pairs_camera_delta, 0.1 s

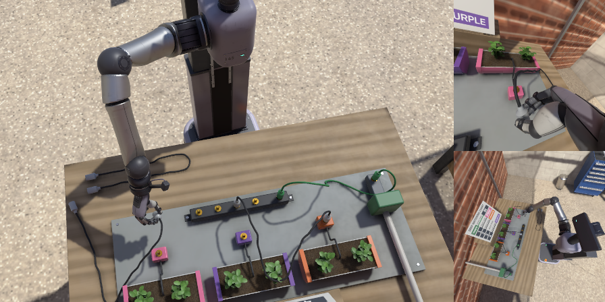R -223 206 1362, 44 43 78, -54 83 -15, 16, tips 14 24 104, 20 52 106, 5 52 105, -8 36 47. Base. Camera 2263, 0 -44 -90

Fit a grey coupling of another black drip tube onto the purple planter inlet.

position x=+61 y=+7 z=-7 rotation rx=-7.1 ry=+6.0 rz=-10.8 grip=-15 thumb thumb_x=+0 thumb_y=+20 thumb_z=-6 index index_x=-1 index_y=-10 index_z=-3 middle middle_x=+0 middle_y=-8 middle_z=-3 ring ring_x=+0 ring_y=+0 ring_z=+0 | base forward=+0 left=+0 turn_left=+0.0
